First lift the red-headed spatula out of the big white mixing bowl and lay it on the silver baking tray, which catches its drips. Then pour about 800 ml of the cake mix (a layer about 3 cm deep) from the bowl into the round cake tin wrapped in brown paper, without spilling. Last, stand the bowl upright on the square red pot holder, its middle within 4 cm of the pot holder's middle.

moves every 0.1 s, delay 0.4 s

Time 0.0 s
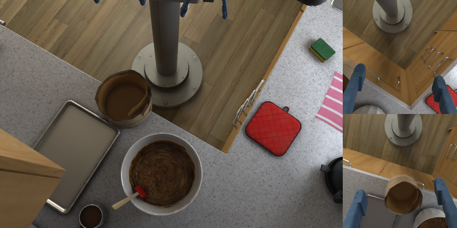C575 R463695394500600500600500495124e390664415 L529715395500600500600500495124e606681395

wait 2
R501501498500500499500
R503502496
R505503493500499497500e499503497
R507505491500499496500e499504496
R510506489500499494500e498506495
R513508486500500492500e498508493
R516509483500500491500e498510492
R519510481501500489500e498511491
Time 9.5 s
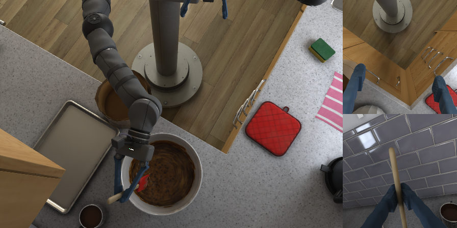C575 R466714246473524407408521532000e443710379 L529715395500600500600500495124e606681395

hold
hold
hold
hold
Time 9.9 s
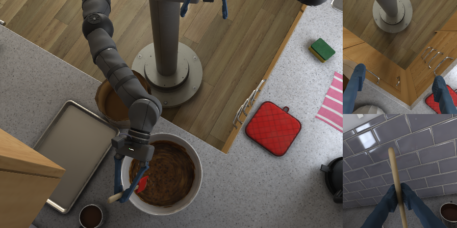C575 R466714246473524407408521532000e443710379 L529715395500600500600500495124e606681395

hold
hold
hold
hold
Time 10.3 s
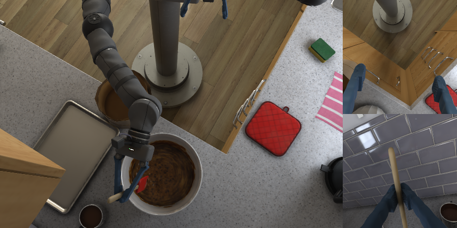C575 R466714246473524407408521532000e443710379 L529715395500600500600500495124e606681395

hold
hold
hold
hold
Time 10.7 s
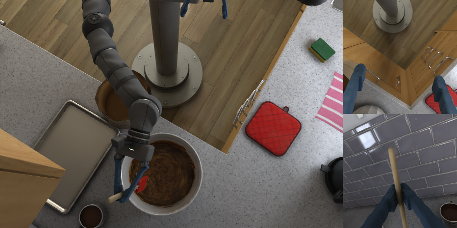C575 R466714246473524407408521532000e443710379 L529715395500600500600500495124e606681395

hold
hold
hold
hold
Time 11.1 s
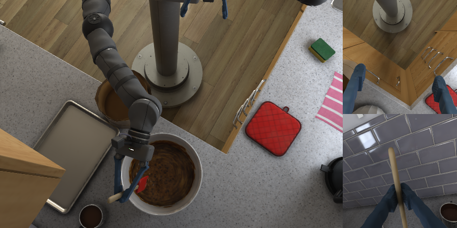C575 R466714246473524407408521532000e443710379 L529715395500600500600500495124e606681395

hold
hold
R494498502
R487496505
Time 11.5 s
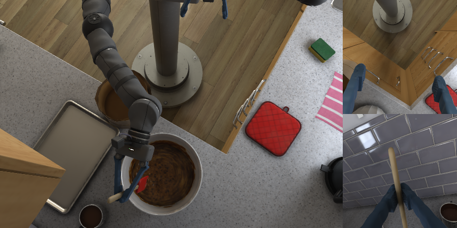C575 R466714246473524407408521532000e443710379 L529715395500600500600500495124e606681395

R473493510
R462492515500500499500
R450494520500500498500
R443498523501500497500e424498511
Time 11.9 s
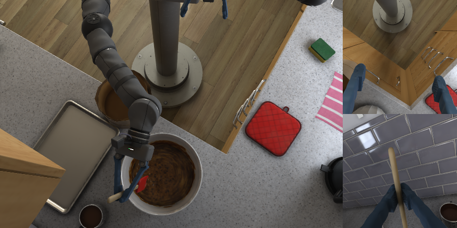C575 R466714246473524407408521532000e443710379 L529715395500600500600500495124e606681395

R439505526502499494500e423500516
R438511527504499490500
R438519528506499485500
R440525528507499480500
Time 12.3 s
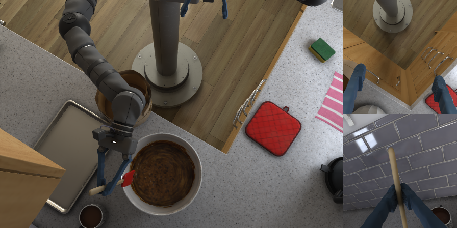C575 R452712251473524407408522532000e425709379 L529715395500600500600500495124e606682395

R443531528509499477500
R445536528510499475500
R448541527512500473500
R451545526513501472500
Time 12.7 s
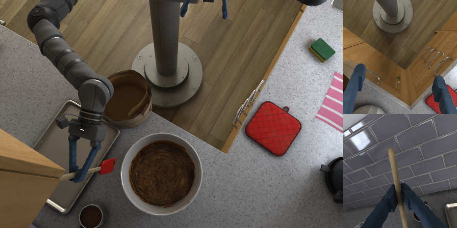C575 R431716261478531407411532532000e399711385 L529715395500600500600500495124e606682395

R455549525514503473500e464514529
R458552524514503474500
R462555523514504476500
R464558521514504477500
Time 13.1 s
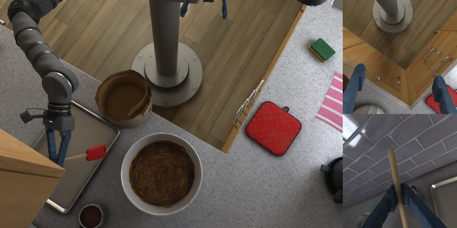C575 R413729270490546412424553537000e379716396 L529715395500600500600500495124e606682395

R469560519513504479500
R471563517512504482500
R476565515510504486500
R482555511508503490500
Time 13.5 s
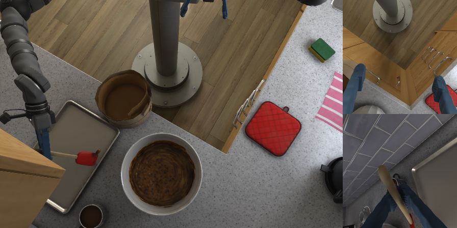C575 R398747278503561421444567549000e367722405 L529715395500600500600500495124e606682395

R490534506
hold
hold
R500500500
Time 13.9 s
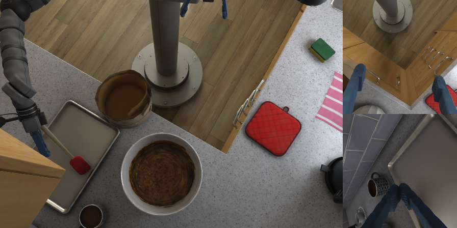C575 R389768284513570429461569561000e363730411 L529715395500600500600500495124e606682395

hold
hold
hold
hold
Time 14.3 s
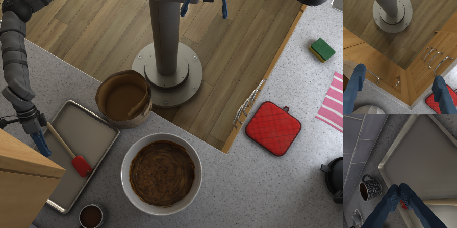C575 R387774285514571431464568563000e362733412 L529715395500600500600500495124e606681395

hold
R500501505503504496515
R500503512508510490530
R500506522515519483500
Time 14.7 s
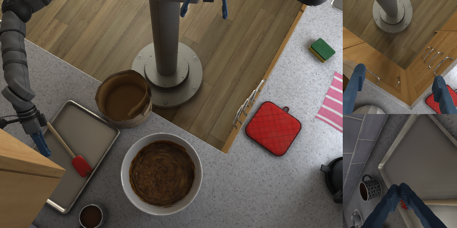C575 R387774285514571431463568563000e362733412 L529715395500600500600500495124e606681395

R500509529521527478540
R501513533525533476534
R501516534527536476509
R501518531528538477500
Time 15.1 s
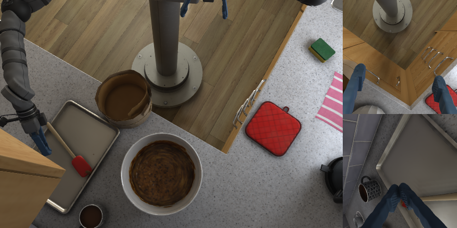C575 R387775287514574434473567569002e362733412 L529715395500600500600500495124e606681395

R501521527528540480500
R501522521528540483500e517489480
R502523516527539486495e521491476
R502523508521531490500e522495476
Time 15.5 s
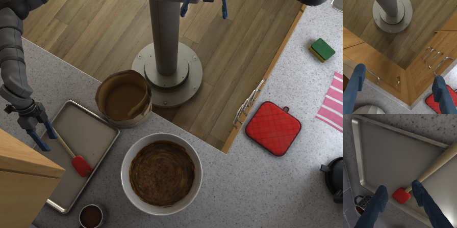C575 R387779298515586451520546587046e361730412 L529715395500600500600500495124e606681395

R503524503515523494492
R504525499509512497500
R504524497
R504520496501501500500
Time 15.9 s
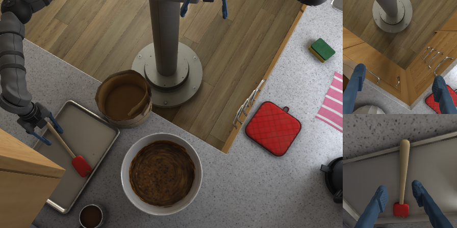C575 R388787305516595473565510575046e366726407 L529715395500600500600500495124e606681395

R502514497500500500462
R501508498
hold
hold
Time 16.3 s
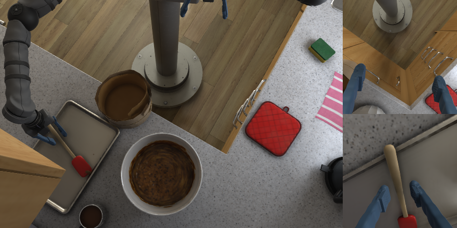C575 R389795305516597481576499565038e372728401 L529715395500600500600500495124e606681395

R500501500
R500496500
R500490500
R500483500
